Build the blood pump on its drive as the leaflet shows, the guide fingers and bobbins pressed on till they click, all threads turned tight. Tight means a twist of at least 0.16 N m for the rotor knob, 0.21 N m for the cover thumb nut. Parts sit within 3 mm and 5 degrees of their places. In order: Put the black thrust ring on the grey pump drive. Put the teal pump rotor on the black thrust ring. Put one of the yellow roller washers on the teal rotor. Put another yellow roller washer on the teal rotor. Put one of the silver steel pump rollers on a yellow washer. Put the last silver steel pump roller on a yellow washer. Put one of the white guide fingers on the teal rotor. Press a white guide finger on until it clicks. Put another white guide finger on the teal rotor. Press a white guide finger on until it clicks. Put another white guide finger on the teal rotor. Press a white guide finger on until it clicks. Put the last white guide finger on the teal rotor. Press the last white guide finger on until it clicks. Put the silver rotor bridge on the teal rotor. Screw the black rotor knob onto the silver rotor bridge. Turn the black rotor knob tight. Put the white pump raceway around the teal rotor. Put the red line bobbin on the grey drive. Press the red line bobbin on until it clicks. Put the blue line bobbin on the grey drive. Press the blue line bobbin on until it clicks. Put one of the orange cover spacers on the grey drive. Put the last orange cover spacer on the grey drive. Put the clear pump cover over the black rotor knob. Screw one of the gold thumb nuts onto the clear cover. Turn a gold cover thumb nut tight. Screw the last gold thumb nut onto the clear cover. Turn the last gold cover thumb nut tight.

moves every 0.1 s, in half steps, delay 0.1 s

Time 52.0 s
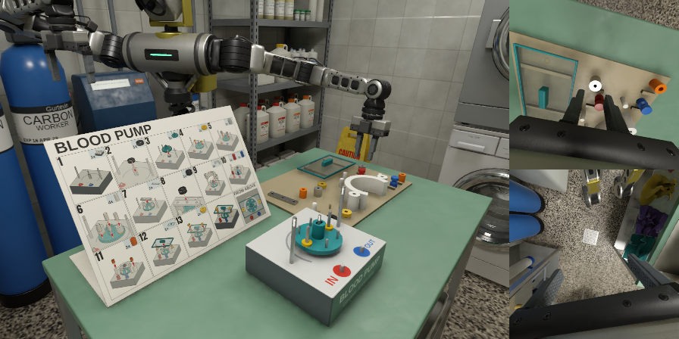C523 R375534481500600500595500470110e316491520 L592596492490599490571500430033e548534550

L500506500
hold
hold
hold
hold
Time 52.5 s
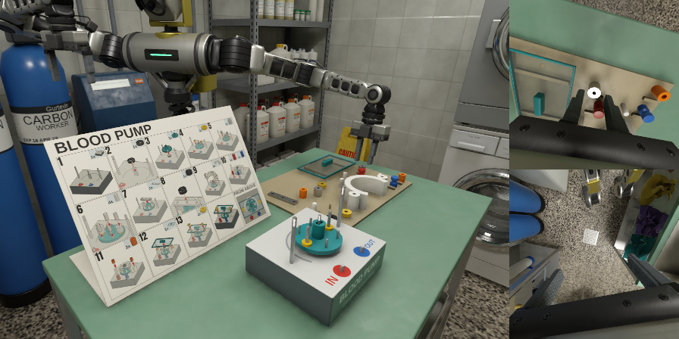C523 R375534481500600500595500470110e316491520 L592598493490599490572500430033e548535549

L498516498
L498530498
L500534498e504494496
L500530500500502500500e508482496
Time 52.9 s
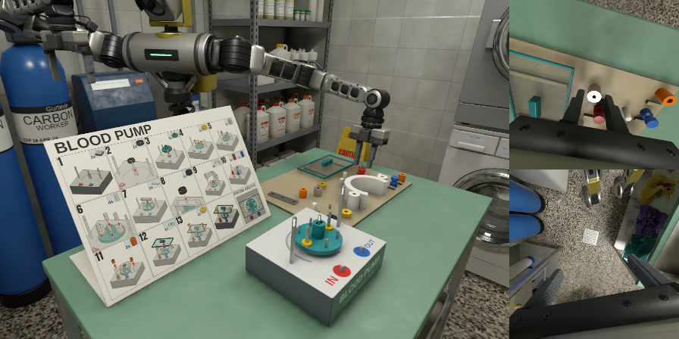C523 R375534481500600500595500470110e316491520 L592603492490599490572500430033e548536549

L500518502e506482498
L500506500e504484500
hold
hold
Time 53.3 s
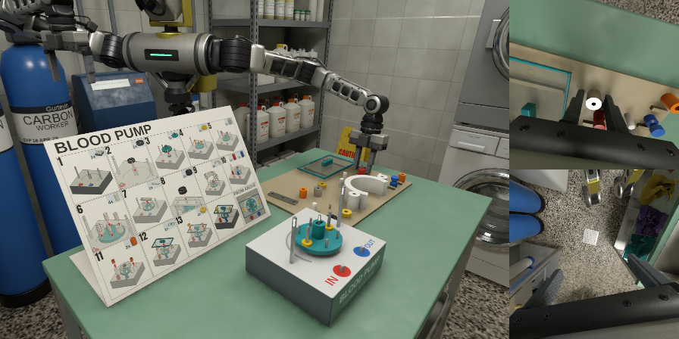C523 R375534481500600500595500470110e316491520 L592606493490599490571500430033e549533548

L500500500
L500500500500500500466
hold
L500500500
hold
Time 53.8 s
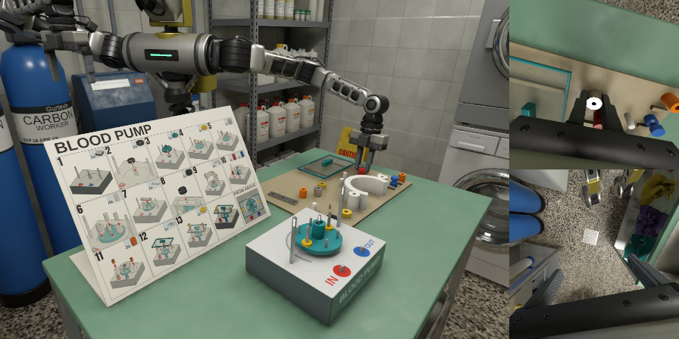C523 R375534481500600500595500470110e316491520 L592606492490599490571500430023e549532548

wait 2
L500488500
L498474500e502470506
L494456496e504454506
L487446484
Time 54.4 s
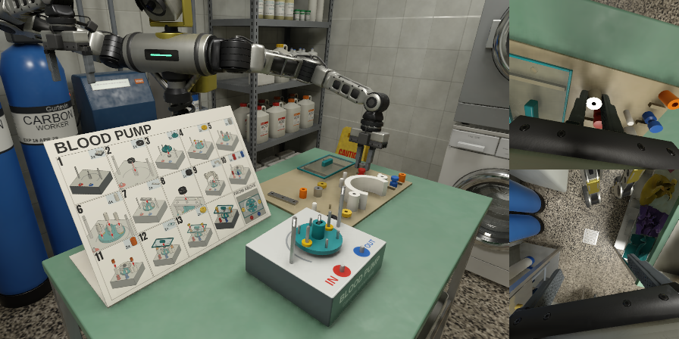C523 R375534481500600500595500470110e316491520 L592603493490599490571500430023e549530549

L467456459
L444470436
L436478426
L433482424
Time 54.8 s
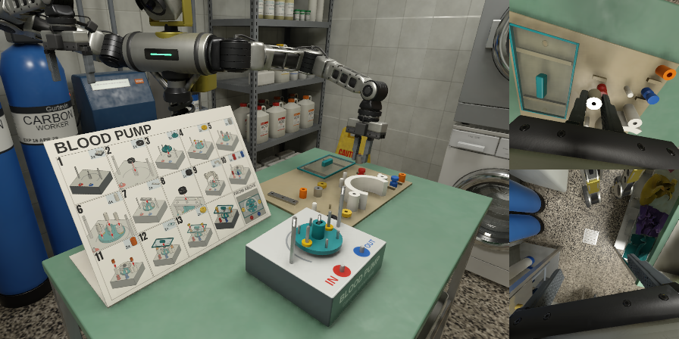C523 R375534481500600500595500470110e316491520 L584594484490599490571500430023e551523548

L435482422
L437480420e521500459
L439480418e522506449
L441482418
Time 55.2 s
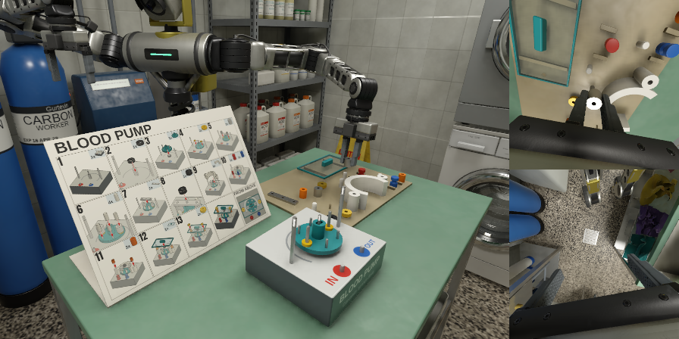C523 R375534481500600500595500470110e316491520 L570590467490599490571500430023e555522540

L443482416
L445480416
L447480414e517498421
L449482414e511504416
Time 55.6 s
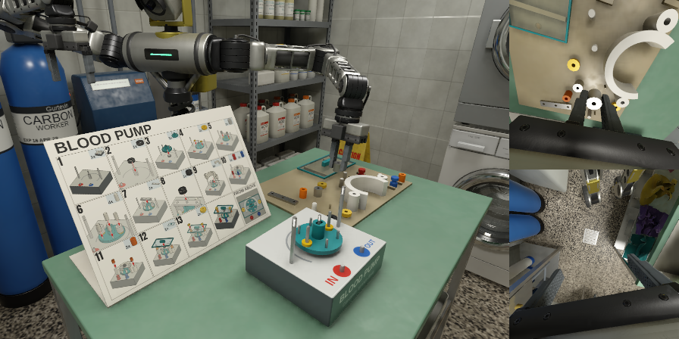C523 R375534481500600500595500470110e316491520 L557586448490599490571500430023e560521525

L451480412
L453480410
L455482411
L457480409
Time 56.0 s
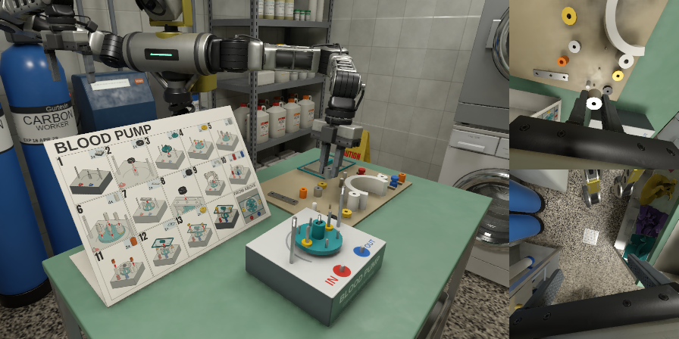C523 R375534481500600500595500470110e316491520 L546582428490599491571500430023e562520505

L459482407
L461482407
L463480407
L465480405
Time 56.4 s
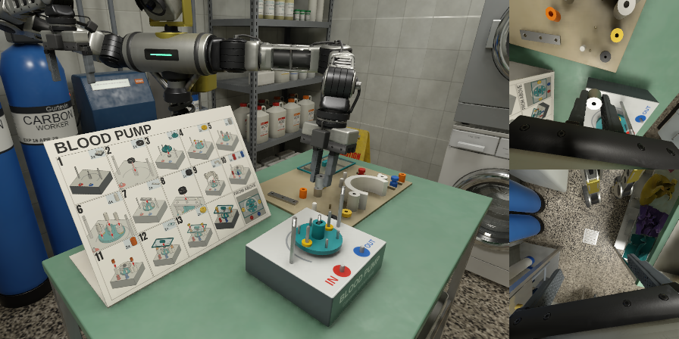C523 R375534481500600500595500470110e316491520 L537578408490599491571500430023e557518483

L467480405
L469482405e439486414
L471486405e429484414
L475490409
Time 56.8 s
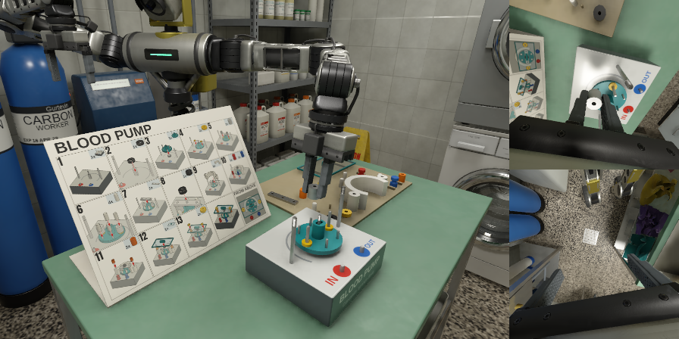C523 R375534481500600500595500470110e316491520 L530574387490599491571501430023e546515463

L481504425
L488518444
L495518470
L500512492
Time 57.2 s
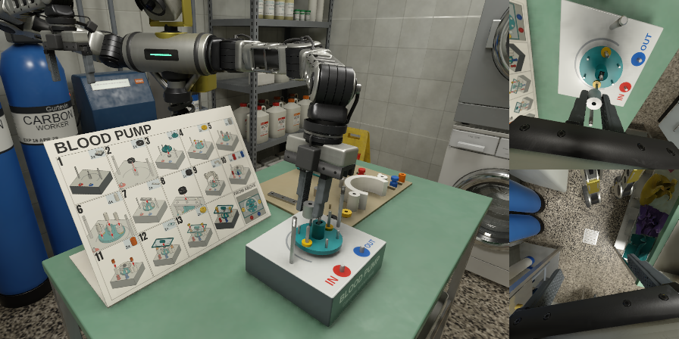C523 R375534481500600500595500470110e316491520 L525574370490599491571501430023e529516447

L502506500
hold
hold
hold
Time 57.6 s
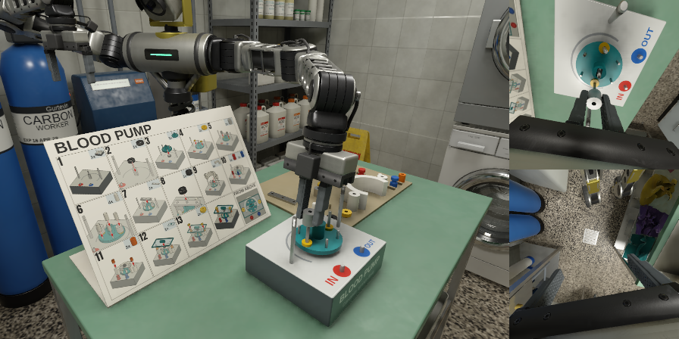C523 R375534481500600500595500470110e316491520 L525576369490599490571500430023e527517446

hold
L500500500
L500502500
L500506500
L500508500
L500510500
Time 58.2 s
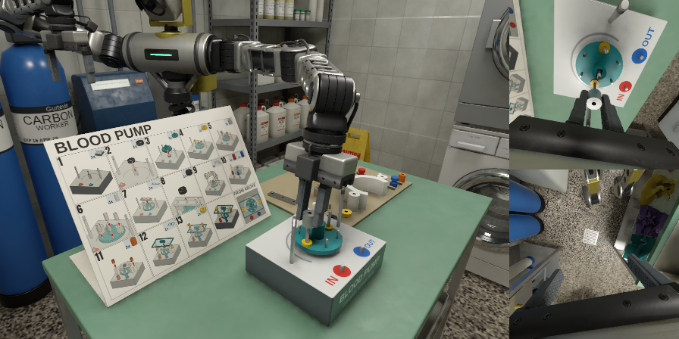C523 R375534481500600500595500470110e316491520 L525577369490599490571500430023e527517446

L500510500
L500510500
L500510500
L500510500
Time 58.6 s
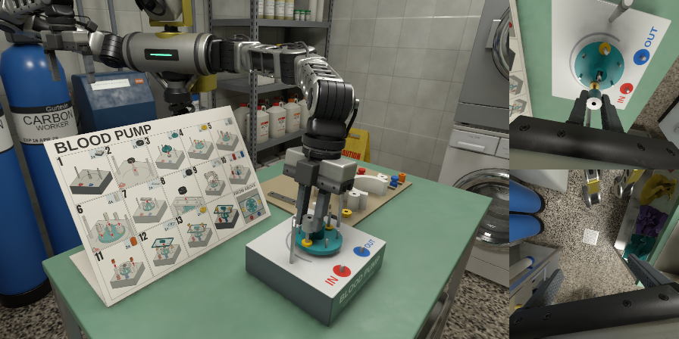C523 R375534481500600500595500470110e316491520 L525579369490599490571500430023e527518446

L500510500
L500510500
L500510502
L500510500
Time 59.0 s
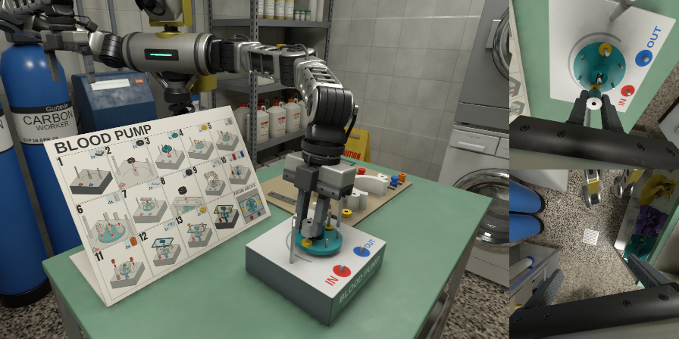C523 R375534481500600500595500470110e316491520 L525582369490599490571500430023e527519446

L500510500
L500510500
L500510500
L500510500
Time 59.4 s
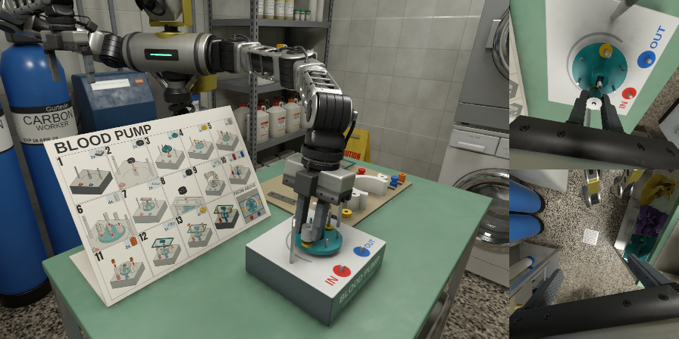C523 R375534481500600500595500470110e316491520 L525584369490599490571500430023e527520446

L500510500
L500508500
hold
hold
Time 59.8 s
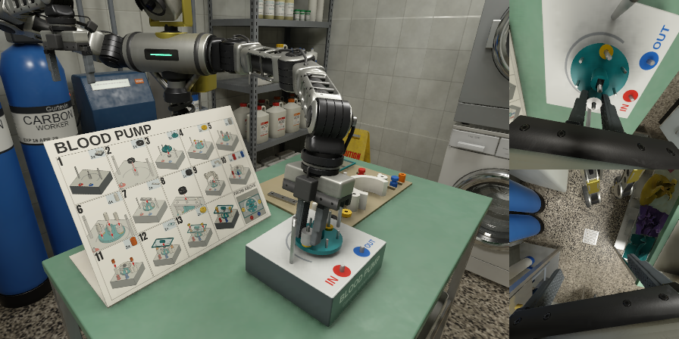C523 R375534481500600500595500470110e316491520 L525586369490599490571500430023e526521446

L500500500500500500510
L500500500500500500507
hold
hold
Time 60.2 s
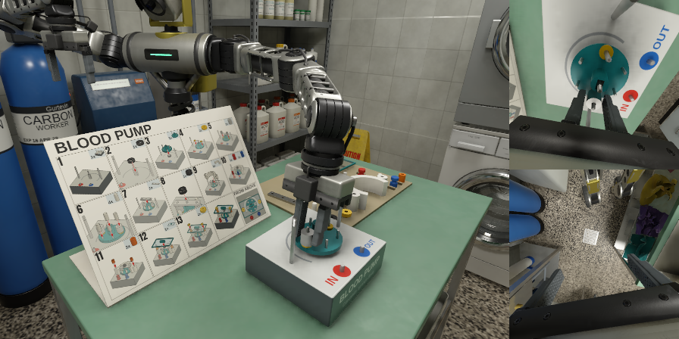C523 R375534481500600500595500470110e316491520 L525586369490599490571500430030e526521446

L500496500500500500504
L500478500
L500458504
L505446518
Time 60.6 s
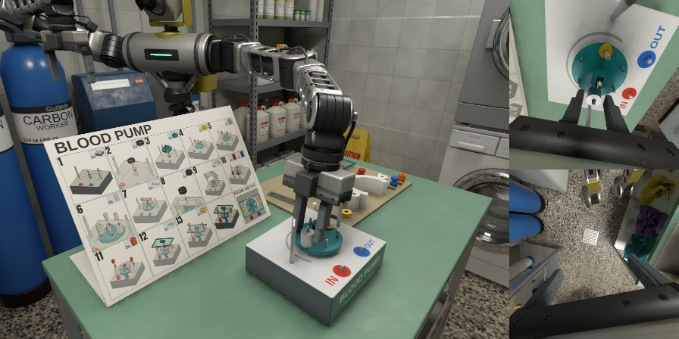C523 R375534481500600500595500470110e316491520 L525583369490599490571500430034e526521446

Re500500500 L511442536502500498500e547466534
L516444558
L521454575504500498500
L525494585504500498500
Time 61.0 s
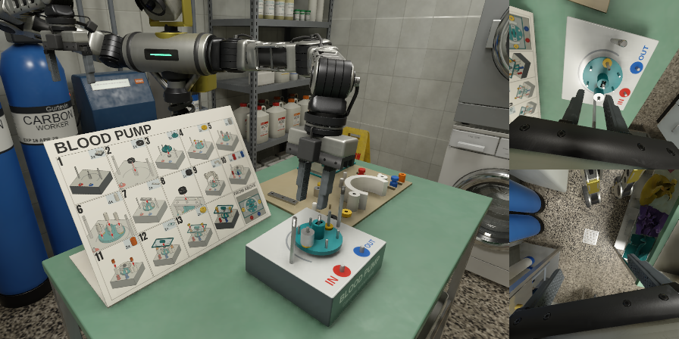C523 R375534481500600500595500470110e316491520 L527570379492599491571500430034e537514453

L525534587504500498500
L525548593504500498500
L525540597504500498500
L527534599504500496500
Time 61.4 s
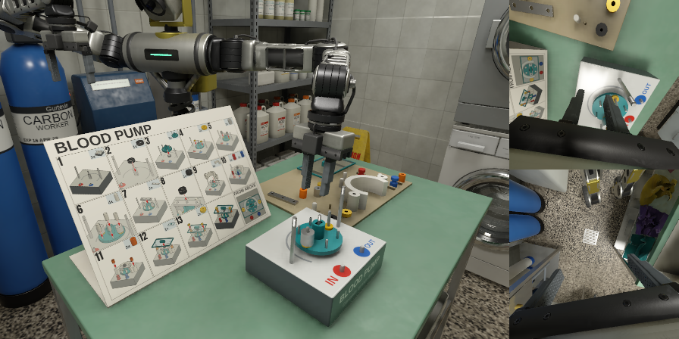C523 R375534481500600500595500470110e316491520 L533577399494600493571500430034e551516470

L527532599504500496500
L527532599506500498500
L527532599506500498500e521512587
L527532599504500498500e517512591
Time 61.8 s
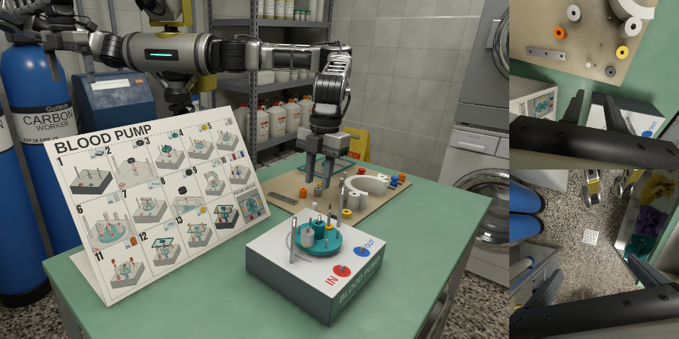C523 R375534481500600500595500470110e316491520 L539584421497600496571500430034e559518490

L527532599504500498500e511508594
L527530599504500496500e505502590
L525532593504502496500e499500584
L520540571504502498500e496500558
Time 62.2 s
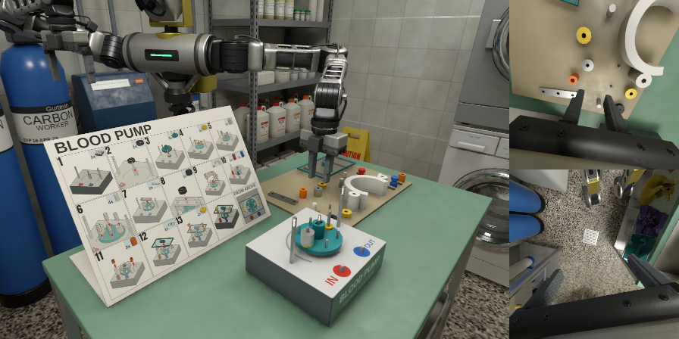C523 R375534481500600500595500470110e316492520 L545591443499600498571499430034e562520510

L514546546e497498532
L507534522e498500510
L502516508
L500506500
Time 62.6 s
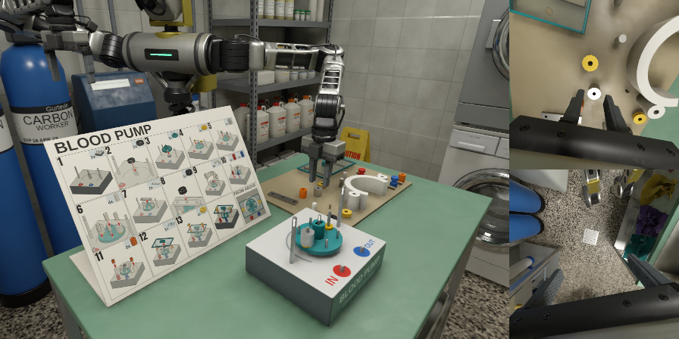C523 R375534481500600500595500470110e316491520 L547598452499600500571500429034e561520519

hold
hold
hold
L502514500
L502528498500498498500
